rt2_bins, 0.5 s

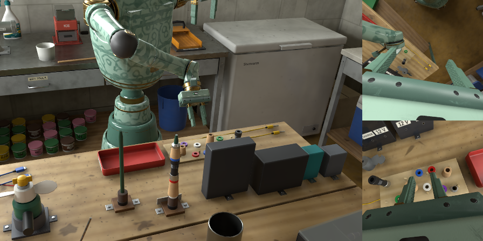R 566 -212 111, 59 -39 -70, -55 -83 0, 33. L 412 -18 431, 0 0 -100, 0 100 0, 110. Base. Camera 1258 -1224 827, -53 69 -50, 77 63 5

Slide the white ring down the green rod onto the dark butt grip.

0 129 128 93 128 128 128 178 128 128 128 128 128 128 0 128 128 128
